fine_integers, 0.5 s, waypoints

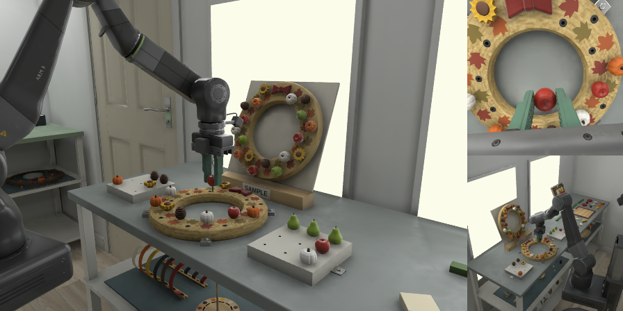R 480 -292 104, 0 -1 -100, -24 -97 1, 28. Base. Camera -280 -783 384, 85 48 -23, 49 -87 0
47952,-29249,10404,31118,-3857,-57,2823,0,0,0

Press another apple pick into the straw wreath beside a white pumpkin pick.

51791,-18739,9537,31165,-3856,-20,1827,0,3,1
